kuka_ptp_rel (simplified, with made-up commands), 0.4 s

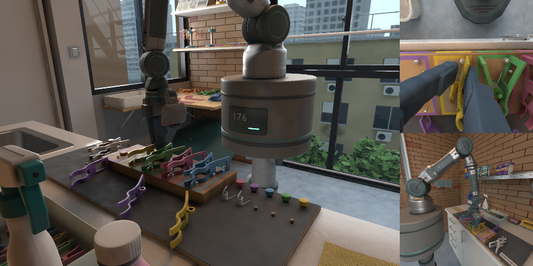R joints 25 45 126 4 8 -10, 407 -171 71, 0 1 -100, 32 95 1, 15. Torso joints 411. Base. Camera 967 414 347, -76 -58 -28, -60 80 -3

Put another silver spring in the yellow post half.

PTP_REL {A1 -1.84, A2 -6.50, A3 1.78, A4 -1.41, A5 4.81, A6 2.23}
GRIP(22.0)
